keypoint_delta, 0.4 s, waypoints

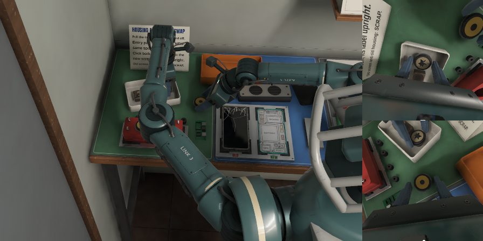R 66 981 880, -55 81 20, 36 1 93, 57. L -53 976 936, 0 100 0, 22 0 -97, 48. Base. Camera 1010, 0 77 63, 100 0 0

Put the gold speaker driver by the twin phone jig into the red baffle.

R501471499500499501500499501 L508484496502499495499499507
